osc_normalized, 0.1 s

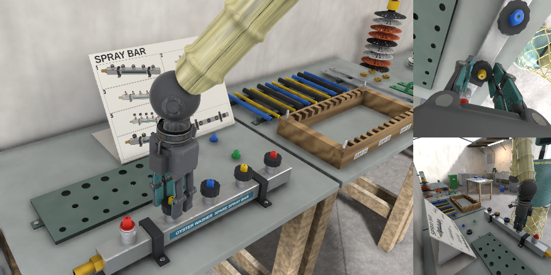R 673 101 106, 0 0 -100, -100 1 0, 40. Base. Camera 273 530 613, 52 -68 -52, -77 -63 6

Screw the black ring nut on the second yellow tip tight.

[0.001, -0.002, 0.000, -0.002, 0.006, -0.005, 0.04, 0.000, 0.000, 0.000]
